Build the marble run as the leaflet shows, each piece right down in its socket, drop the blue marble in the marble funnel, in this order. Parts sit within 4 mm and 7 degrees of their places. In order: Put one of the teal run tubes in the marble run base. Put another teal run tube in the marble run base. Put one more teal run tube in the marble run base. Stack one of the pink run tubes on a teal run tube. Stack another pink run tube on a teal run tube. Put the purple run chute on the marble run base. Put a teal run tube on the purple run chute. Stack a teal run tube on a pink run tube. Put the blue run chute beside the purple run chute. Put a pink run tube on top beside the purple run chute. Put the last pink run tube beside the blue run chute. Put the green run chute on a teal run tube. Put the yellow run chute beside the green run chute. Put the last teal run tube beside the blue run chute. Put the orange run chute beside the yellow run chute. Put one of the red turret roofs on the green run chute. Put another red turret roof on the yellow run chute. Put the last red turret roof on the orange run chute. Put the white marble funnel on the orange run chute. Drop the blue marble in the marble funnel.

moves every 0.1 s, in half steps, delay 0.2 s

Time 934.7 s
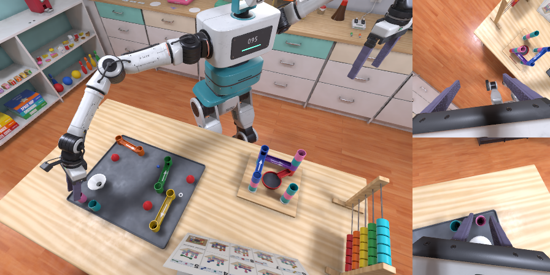C551 R358709341470590470430500571048e408615422 L639619422500600500414500449128e639566496

R500552500499500502500
R498536499
R498518501
R499508502
R500502500
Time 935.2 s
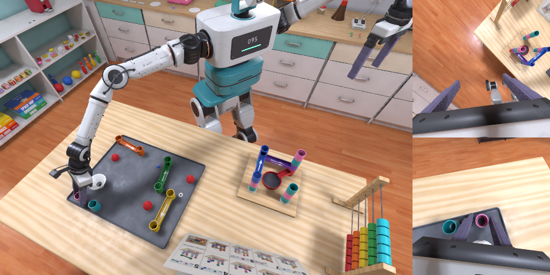C551 R358720341469590469430500571048e413618415 L639619422500600500414500449128e639566496

hold
R500500500500500500460
R500500500500500500460
R500500500500500500460
hold
R502500501500500500465
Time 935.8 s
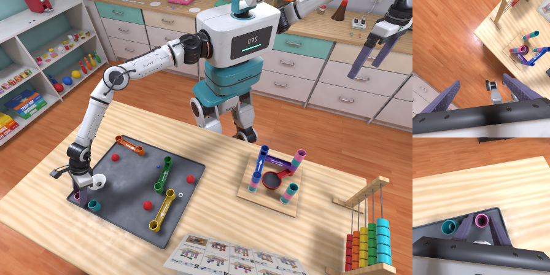C551 R358720341469590469430500571036e413618415 L639619422500600500414500449128e639566496

hold
R500496500
R500472500
R504444501501498498500
R524422504504494495500
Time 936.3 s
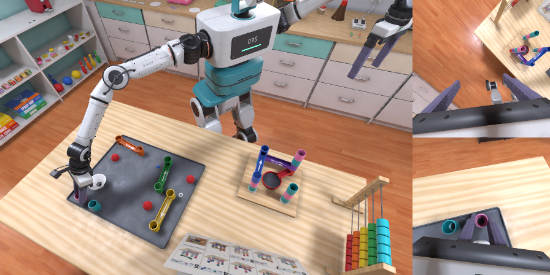C551 R358717341469590469430500571033e411617417 L639619422500600500414500449128e639566496

R547414509506490493500
R571424513508486494500
R591440517510482492500
R603454518511482491500
R609464517511482491500
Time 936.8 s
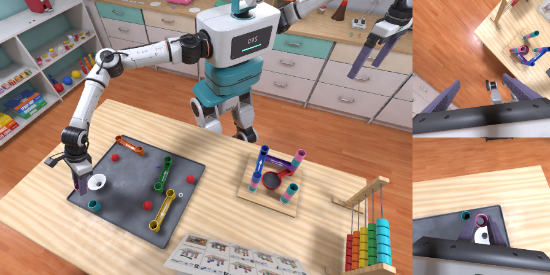C551 R372697344476593472423500563033e404611432 L639619422500600500414500449128e639566496

R613472518513480491500
R613478520512480493500
R615482521510482492500e498500506
R615482521510482492500e500504500
R615484521510482494500e503502490
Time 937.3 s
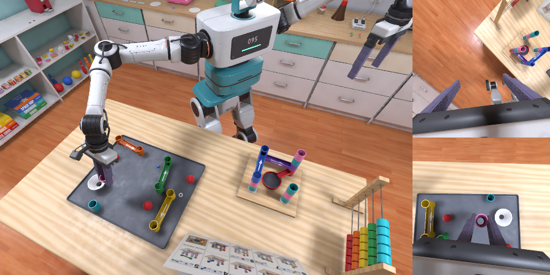C551 R399689348485596477414499550033e403608437 L639619422500600500414500449128e639566496

R615488521510480494500e505502483
R615488521507480496500e506504479
R615488521505482495500e506508477
R612488522505482497500
R610490524505480497500
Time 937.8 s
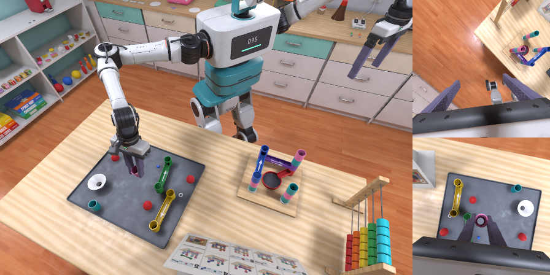C551 R430685353492598481406499535033e404609434 L639618422500600500414500449128e639566496

R610490524502480499500
R609492526502482499500
R609492526500482500500
R609490528498480499500
R608490530496480499500
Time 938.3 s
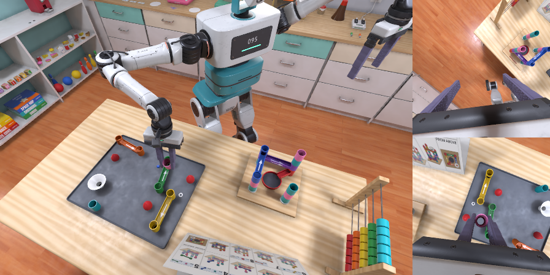C551 R460682360496598483402499518033e407611425 L639619422500600500414500449128e639566496

R608490530496480499500
R608492530494480498500
R608492530494480498500
R608492531492480500500e565514429
R608492531490482499500e575510429
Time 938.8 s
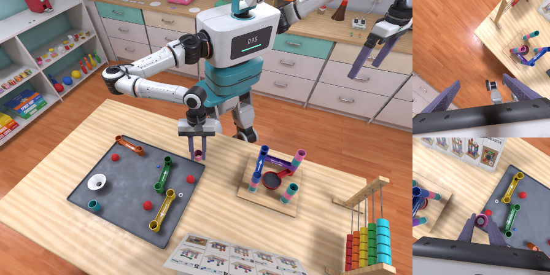C551 R490679368500597478400500499033e417615409 L639619422500600500414500449128e639566496

R608492531490482497500e580512435
R608494531490480497500e587514439
R608496531488480497500e594514445
R609498534488480497500e601512451
R609498534489480495500
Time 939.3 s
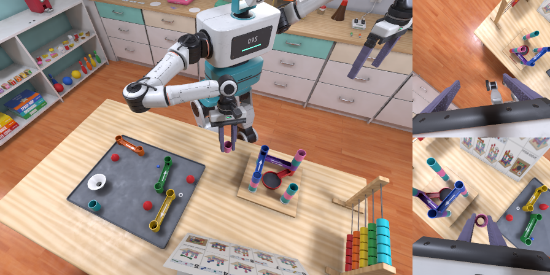C551 R519677377505595469402499480033e439619390 L639619422500600500414500449128e639566496

R606498531487480494500
R595500526489482495500
R575504522491484495500
R542502512
R514500504
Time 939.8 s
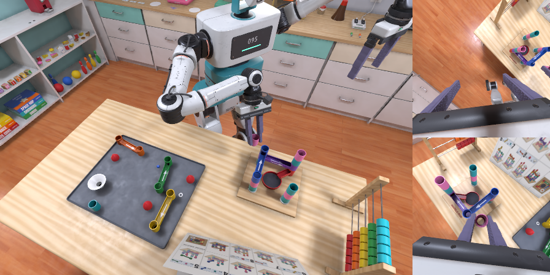C551 R549677385516590460407499462033e471623380 L640619422500600500414500449128e639566496

hold
hold
hold
hold
R520508495
R538516492
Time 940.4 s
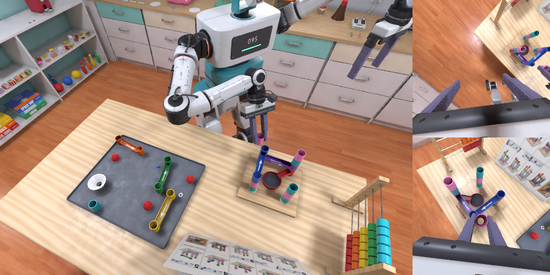C551 R551677386517590460408500461033e472623379 L639619422500600500414500449128e639566496

R541522493
R533524494
R518522496
R504520499
R500516500
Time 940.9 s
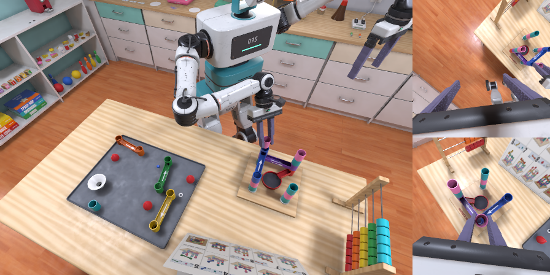C551 R559682384516590460408500462033e480626380 L640619422500600500414500449128e639566496

R500514500
R500512500
R500510500
R500506500
hold
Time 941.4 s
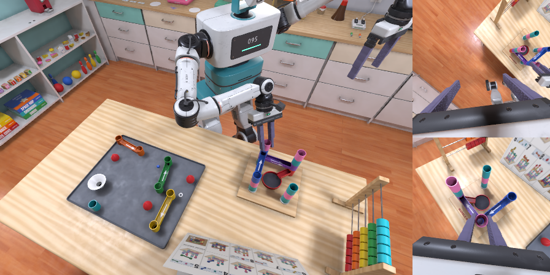C551 R559686384517590460408500461033e479628380 L639619422500600500414500449128e639566496

hold
R498506499500500500515
hold
hold
hold
R500500500
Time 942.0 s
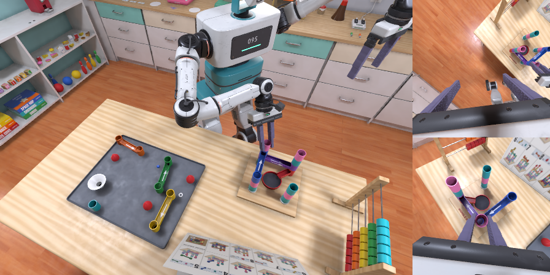C551 R559686384517590459408500462043e479629380 L639619422500600500414500449128e639566496

hold
R500486500
R500464500
R486444498504502501500e491466495
R463434492505506504500e472460495
